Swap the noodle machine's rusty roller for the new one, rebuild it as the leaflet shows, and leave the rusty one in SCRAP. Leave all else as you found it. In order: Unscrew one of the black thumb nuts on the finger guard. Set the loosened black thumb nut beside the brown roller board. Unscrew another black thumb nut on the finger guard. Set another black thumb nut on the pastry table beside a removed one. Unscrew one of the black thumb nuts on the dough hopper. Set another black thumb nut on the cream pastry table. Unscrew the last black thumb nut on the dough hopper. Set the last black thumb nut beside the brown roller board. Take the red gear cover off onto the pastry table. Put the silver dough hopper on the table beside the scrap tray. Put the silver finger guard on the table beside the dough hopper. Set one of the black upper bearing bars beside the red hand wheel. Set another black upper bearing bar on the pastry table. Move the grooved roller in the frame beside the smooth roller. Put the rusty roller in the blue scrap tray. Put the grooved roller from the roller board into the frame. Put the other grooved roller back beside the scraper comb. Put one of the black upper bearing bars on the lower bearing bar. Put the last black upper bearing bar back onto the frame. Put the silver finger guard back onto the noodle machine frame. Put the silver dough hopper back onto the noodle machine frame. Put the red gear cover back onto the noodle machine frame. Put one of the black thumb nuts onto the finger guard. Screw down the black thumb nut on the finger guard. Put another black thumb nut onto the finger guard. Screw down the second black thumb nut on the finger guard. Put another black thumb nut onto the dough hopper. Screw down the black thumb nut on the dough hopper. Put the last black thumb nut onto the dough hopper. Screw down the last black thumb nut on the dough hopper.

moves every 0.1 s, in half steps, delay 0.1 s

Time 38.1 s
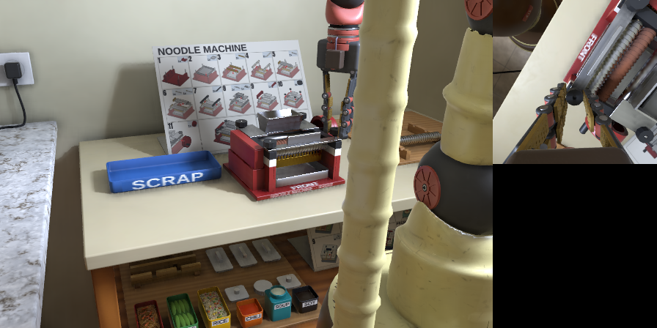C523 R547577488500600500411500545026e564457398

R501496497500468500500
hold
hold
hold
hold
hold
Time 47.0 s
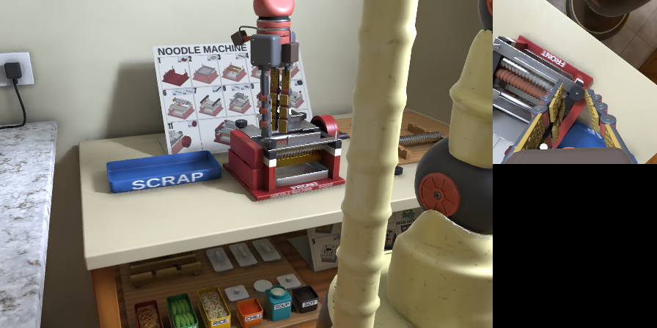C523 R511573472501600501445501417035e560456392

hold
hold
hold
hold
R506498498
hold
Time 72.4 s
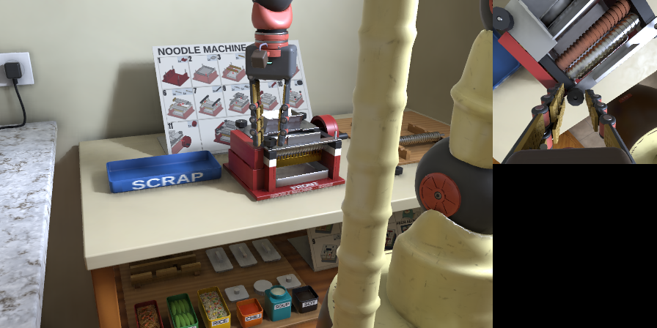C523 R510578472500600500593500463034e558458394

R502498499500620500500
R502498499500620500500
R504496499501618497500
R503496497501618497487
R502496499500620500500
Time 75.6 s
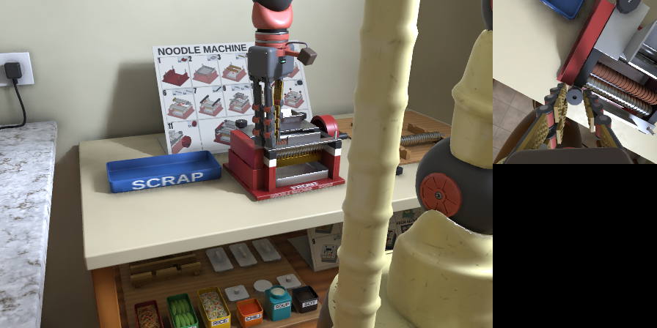C523 R510578472501600500551499586026e559458394

R502496499499380503500
R502496499499378503500
R502494499499380503500
R501494497499380503500
R501494497499380503500e495494506
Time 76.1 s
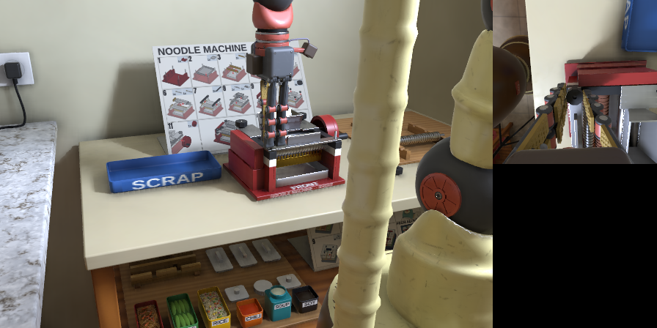C523 R510578472500600500443500582026e559458394

R502494499501380502500
R502494499501380502500
R503496497501388502500
R503494497500426500500
R504496499500468500500
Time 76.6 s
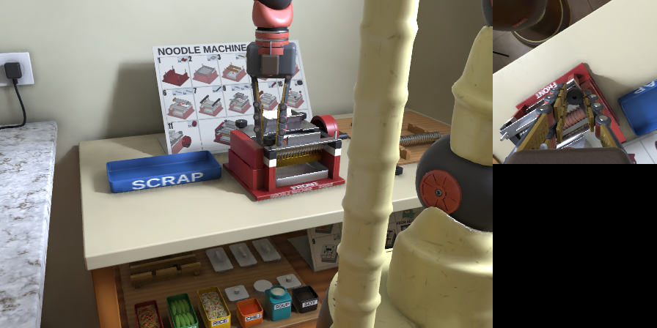C523 R510577472500600500400500504026e559457394

hold
R502498499
hold
R501486497
R504470499
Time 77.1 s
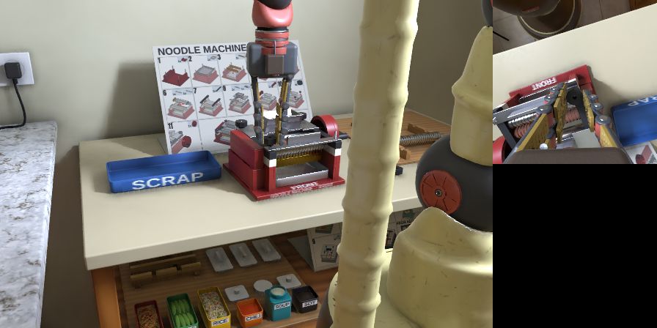C523 R510577472500600500400500490026e559457394

R517454501500506500500
R542450508500514500500
R573460513498532501500
R598476518500556500500
R611492520499580498500
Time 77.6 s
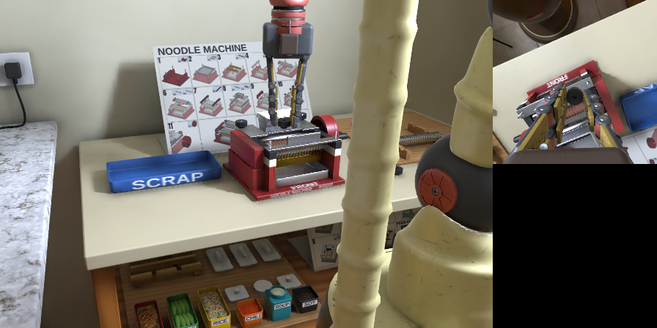C523 R522567474499600500401499511026e564455388

R613504522501596497500
R613514522499604496500
R611520522499608496500
R611524520499610496500
R611528520501610496500
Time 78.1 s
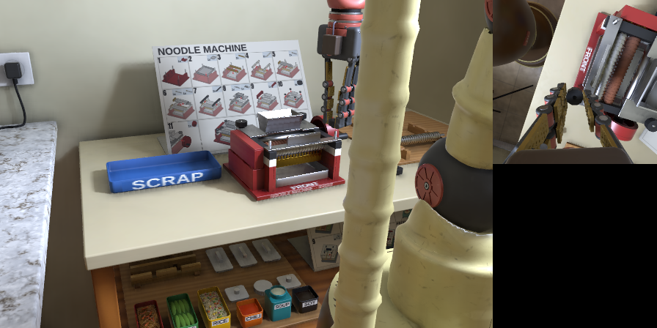C523 R547570479498600499438499578026e566455387

R610532518501608496500
R610536518501608496500
R608540519499608496500
R605544520499608496500
R603552521499606496500
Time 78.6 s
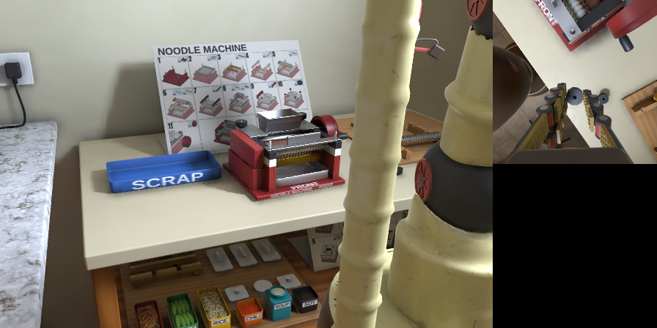C523 R574579484498600500526501597026e569456393

R598558518501604496500
R591564516501590496500
R579572513501570496500
R559572509501544497500
R533560505501522497500
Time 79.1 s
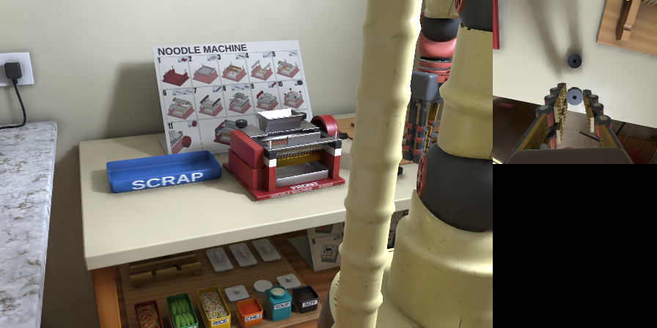C523 R597595488499600500585501553026e575461407

R513538500501508497500
R501516497
hold
R499498496
hold
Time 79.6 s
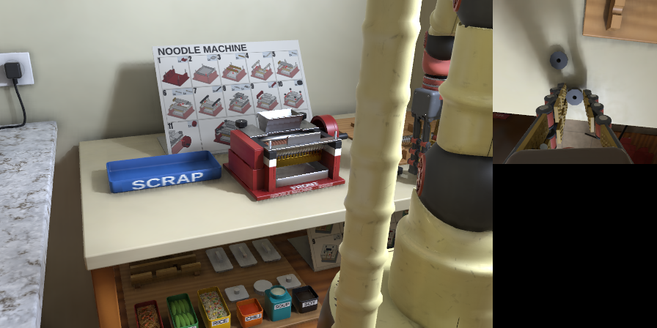C523 R600602488500600500588500547026e578463413

hold
hold
R497498499
hold
R497496497
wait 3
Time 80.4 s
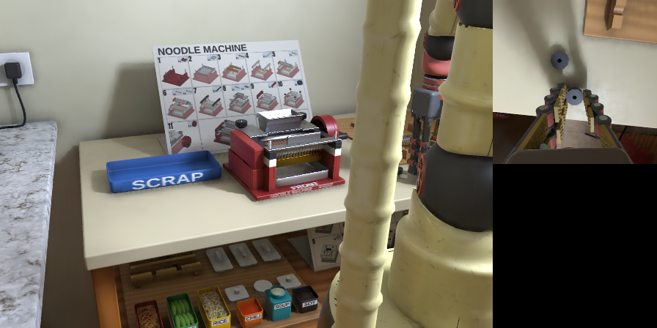C523 R599602488500600500588500548026e578463413

R499498498
R499502498
R499506498
R499508498
R499508498
R499508498500502500500
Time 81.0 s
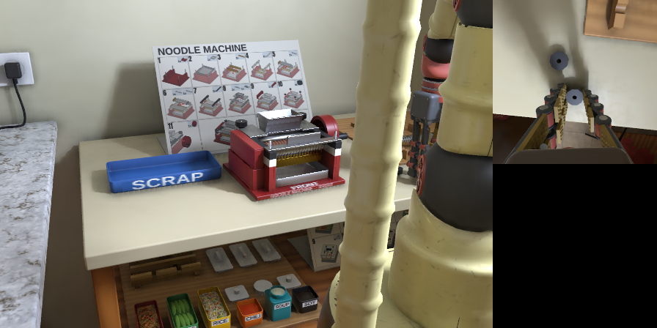C523 R599604488500600500588500548026e578464414

R499508498
R499506498
R499496498
hold
hold
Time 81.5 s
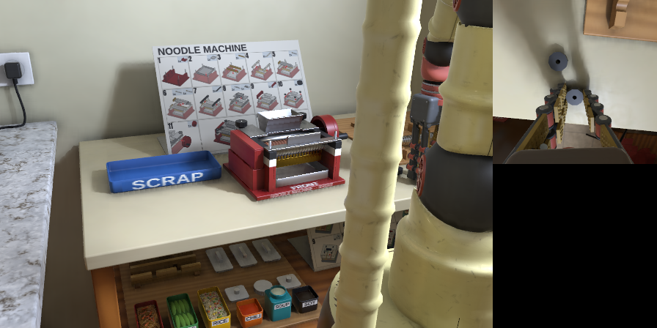C523 R599605488500600500588500547026e578465415

hold
hold
hold
R499498498500500500515
R499498498500500500509
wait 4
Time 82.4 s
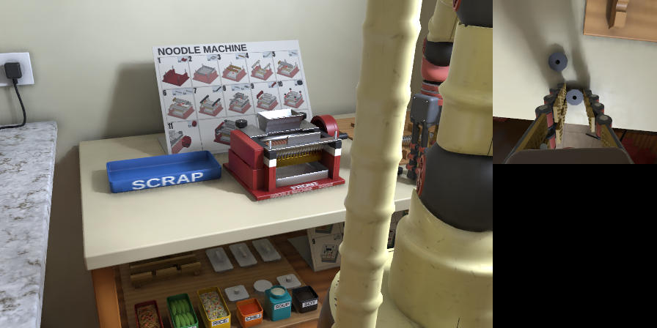C523 R599605488500600500588500547030e579465415

hold
hold
R499478496
R495460497
R478444503500502500500
R455444503500510500500
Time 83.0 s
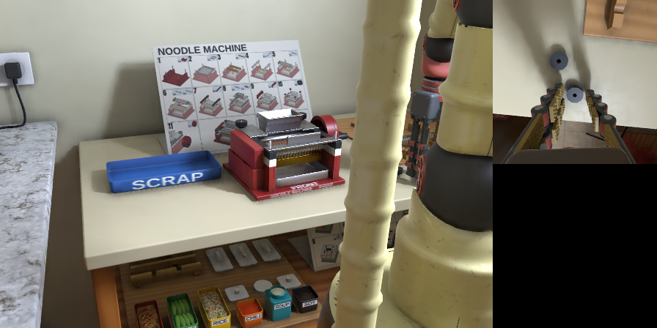C523 R599602488500600500588500547035e578463413

R432438510500524500500
R416432511500540500500
R407428512500560500500
R404428513498578501500
R402430514498588501500
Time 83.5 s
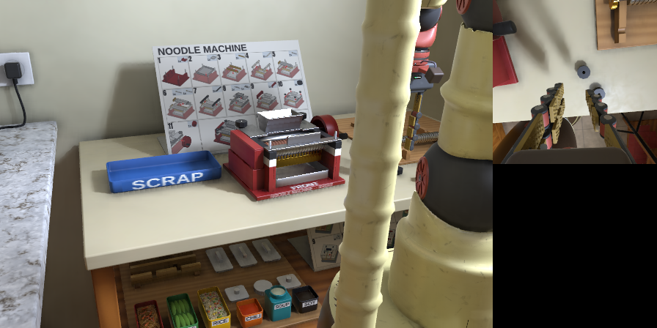C523 R583587491501600501597499522035e571459405

R402434515498590501500
R400438514501590502500
R400440514501590502500
R398440515501590502500
R398442515501590502500
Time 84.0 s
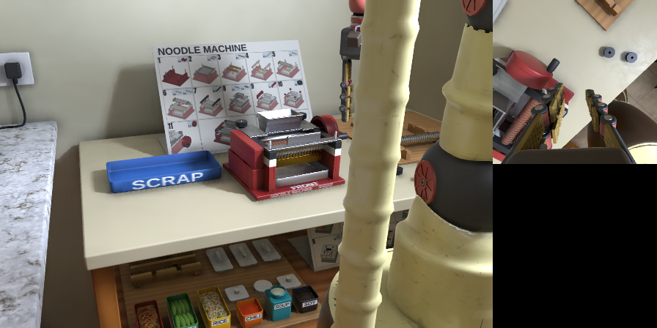C523 R555570496501600500582499442035e565457401

R396446515501592502500
R394450516501592502500
R392456517499590503500
R390462517499590503500
R388472518500590500500
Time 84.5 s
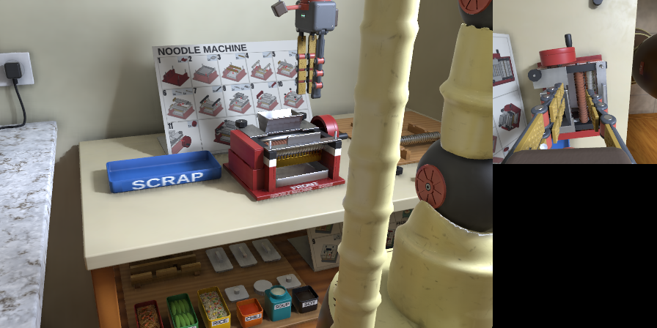C523 R531558500501600500525500403035e560457404

R386484516500588500500
R388504516501582502500
R398526515501576502500
R420558512501560502500
R444578509501542502500
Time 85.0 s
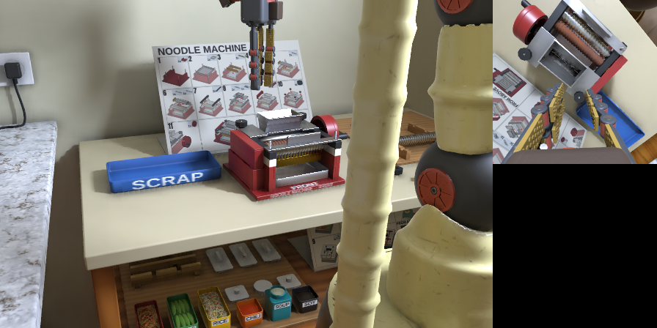C523 R503557505501600500454500411035e549461415

R474576504501522502500
R492556500503510501500
R503530497
hold
hold
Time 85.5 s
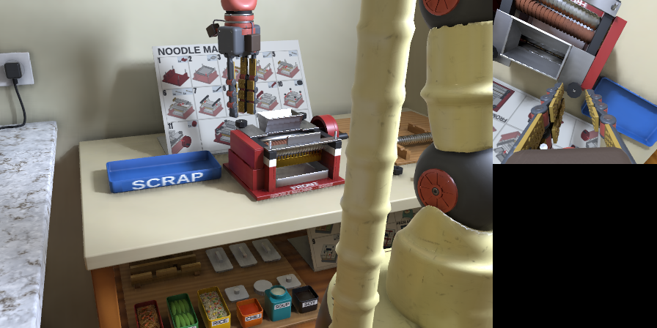C523 R495573506501600500437500423035e544465421

R503498501501500502500
hold
hold
R504508499
R504520499
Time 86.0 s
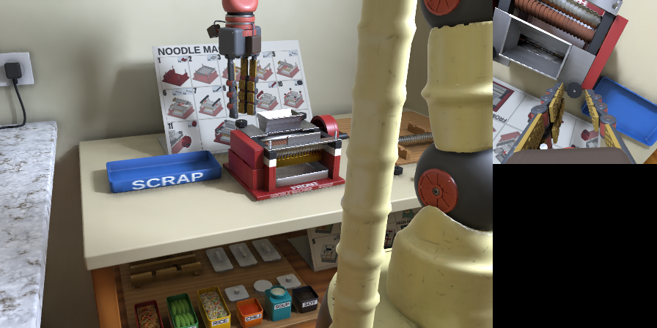C523 R495573506500600500437500423035e544465421

R504528499498500501500
R504524499
R504514499
hold
hold
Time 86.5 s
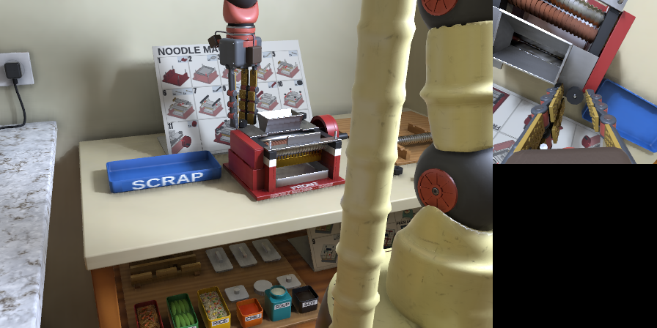C523 R495579506500600499437499423035e543467423

R501496497500500500486
hold
hold
hold
hold
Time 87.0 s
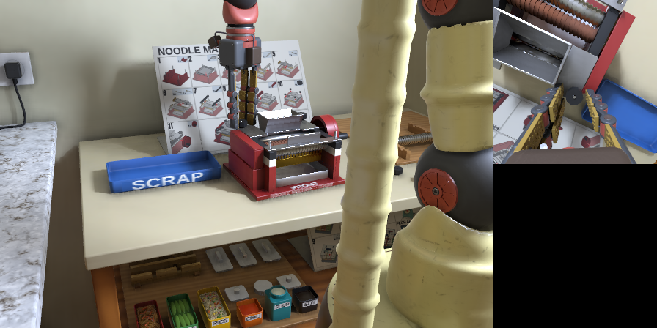C523 R495579506500600499437499423035e543467423

hold
hold
hold
hold
hold
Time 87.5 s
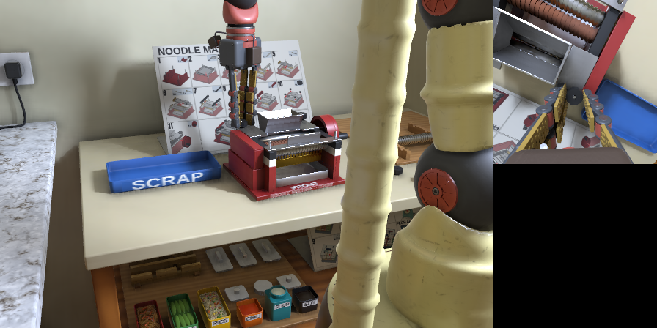C523 R495579506500600499437499423026e543467423

hold
R504496499
R506496498
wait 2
R506496498500454500500
R506496498501408502500
R506496500501382502500
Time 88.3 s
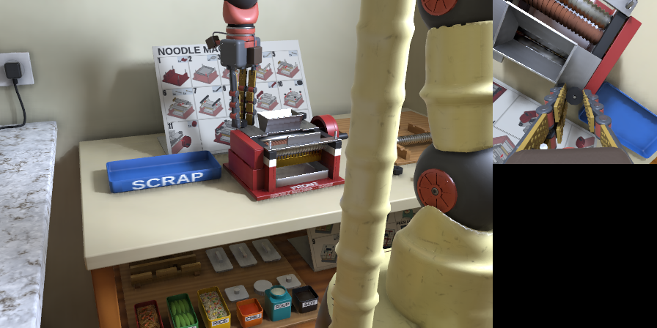C523 R495579506500600499452500412026e543467423

R506496500501380502500
R506496500500380500500
R506496500500378500500
R504496501500378500500
R505496503500380500500
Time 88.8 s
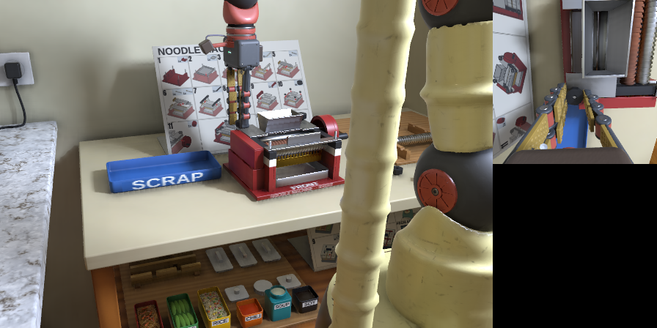C523 R495579506500600500551500414026e543466423

R505496503500380500500
R505496503501380502500
R505496503501380502500
R503496503501380502500
R503496503501378502500
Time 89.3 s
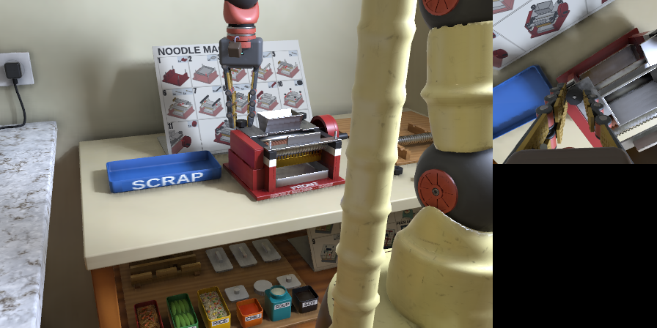C523 R496579506500600500600500509026e543467423

R503494501501378502500
R503494501501380502500
R503494501501380502500
R503494501501380502500
R503494501501380502500
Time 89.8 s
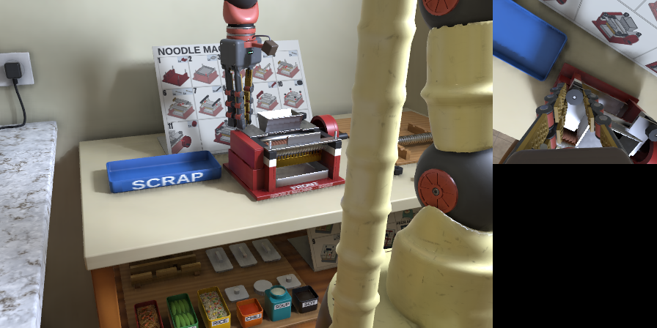C523 R496579506501600500543500590026e543467423

R502494499501380502500
R502494499499380503514
R502494499499380503508
R502494499499388503500
R502494499501426502500
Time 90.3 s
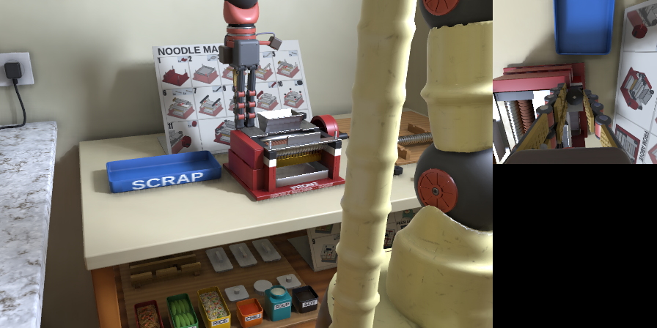C523 R496579506500600500446500584026e543467423

R504494499500476500500
R503498497500540500500
R501498497500588500500
R502498499502614499500
R502496499501620497500
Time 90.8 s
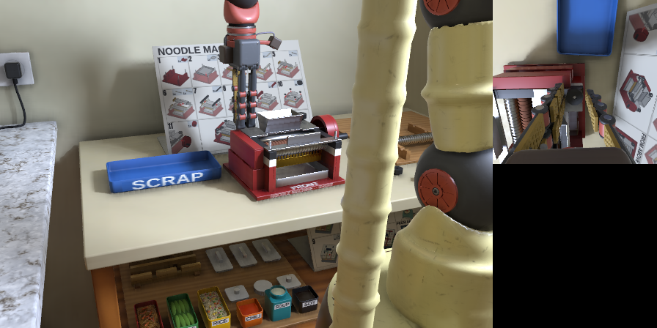C523 R495579506500600500479500598034e543466423

R504498499499620498500
R504498499500620500500
R504496499500620500500
R503496497500618500500
R501496497499618498500
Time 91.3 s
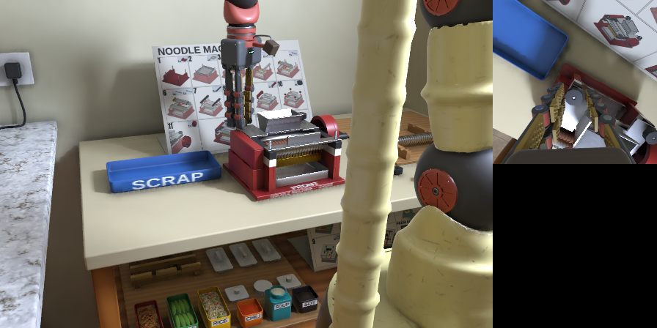C523 R496579506500600500566500575034e543467423

R502498499501618497500
R502496499501620497500
R504496499502620499500
R503496497500620500500
R503496497500618500500
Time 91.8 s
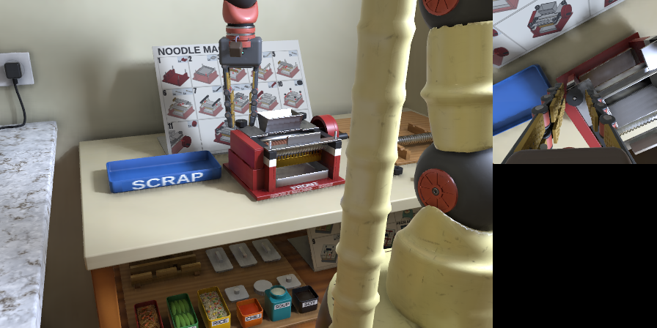C523 R496579506501600500598499482034e543467423

R502496499500618500500
R502496499502620499500
R502498499502620499500
R503498497500618500500
R503496497500618500500
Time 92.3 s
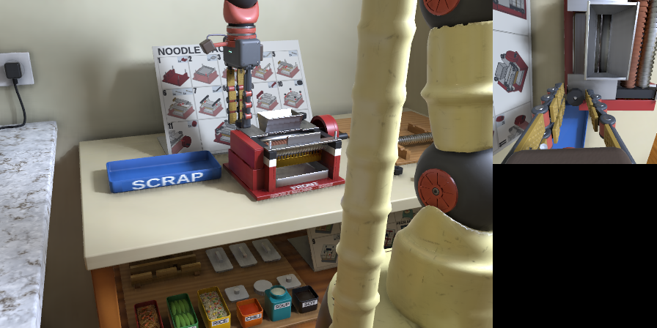C523 R496579506500600500535500406034e543467423

R504496499499620498487
R502496499501620497500
R502498499502612499500
R501496497500572500500
R503496497500530500500
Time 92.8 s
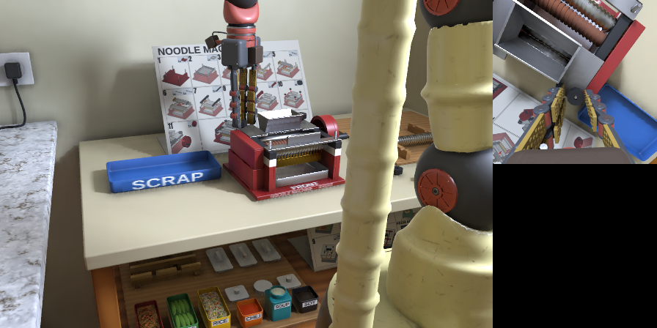C523 R495579506500600500438500421027e543467423

hold
hold
hold
hold
R503496501501454502500
R503496501501408502500
